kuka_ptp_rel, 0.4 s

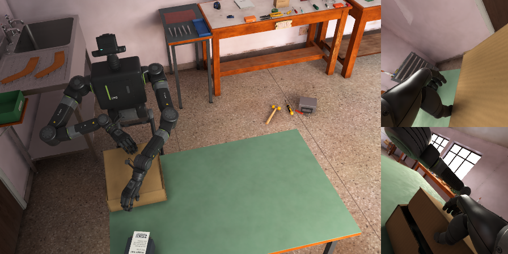R joints 65 36 -85 135 4 -65 71, 400 25 176, 41 31 -86, 69 51 51, 61, tips 16 8 125, 21 85 126, 4 85 126, -13 85 122, -28 87 109. L joints 75 9 -77 47 74 -39 -16, 689 -8 93, 22 -3 -98, -65 74 -17, 60, tips 14 -10 124, 21 -85 126, 4 -85 125, -13 -85 121, -28 -87 109. Torso joints 290. Base. Camera 1712 236 1499, -73 7 -68, 17 98 -8

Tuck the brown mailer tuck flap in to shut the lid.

R: PTP_REL {A1 -2.17, A2 0.03, A3 -0.84, A4 -0.33, A5 -3.72, A6 0.59, A7 0.23}
R: GRIP(44.9)
R: SET_thumb({thumb_x -0.8, thumb_y 0.9, thumb_z -0.9})
L: GRIP(64.2)
